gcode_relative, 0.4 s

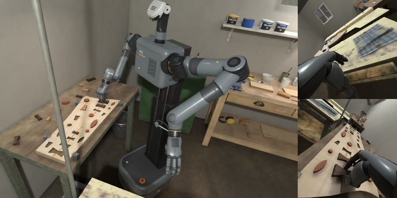R 273 -315 886, 0 1 -100, 91 41 1, 4, tips 17 33 123, 25 61 124, 6 45 63, -14 43 56. L 322 456 985, 1 0 -100, -60 -80 0, 96, tips 17 13 122, 29 -106 123, 6 -107 125, -18 -107 121. Base. Camera 832 809 1725, -57 -62 -54, -77 63 11

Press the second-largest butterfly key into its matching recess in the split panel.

T1 G91 G1 X0.0 Y-0.1 Z-0.5 A0.0 B0.0 C0.0 S5.1
T1 M100 (thumb) -3.7 -12.4 3.3
T1 M100 (index) 1.0 12.5 3.9
